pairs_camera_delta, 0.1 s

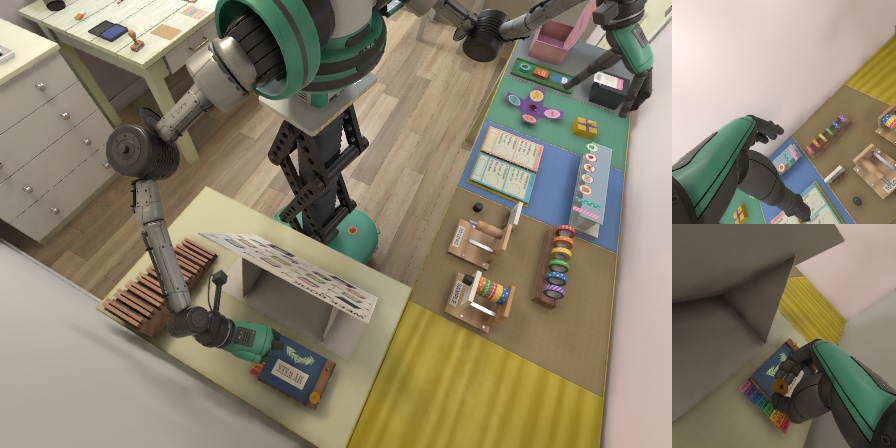R -170 279 799, 1 47 88, 99 14 -9, 17, tips 15 31 124, 23 63 125, 6 64 125, -10 42 56, -22 42 51. L 539 -261 691, -5 49 87, -78 -56 27, 96, tips 15 12 123, 21 -106 124, 4 -106 125, -13 -107 122, -28 -104 102. Base. Camera 1739, 5 -49 -87

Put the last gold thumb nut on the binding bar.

R: position x=+52 y=+14 z=-20 rotation rx=+0.1 ry=-1.0 rz=-1.8 grip=-15 thumb thumb_x=+0 thumb_y=+9 thumb_z=-3 index index_x=-1 index_y=-4 index_z=-1 middle middle_x=+0 middle_y=-6 middle_z=-2 ring ring_x=+0 ring_y=+0 ring_z=+0 little little_x=+0 little_y=+0 little_z=+0 | L: position x=+0 y=+0 z=+0 | base forward=+0 left=+0 turn_left=+0.0
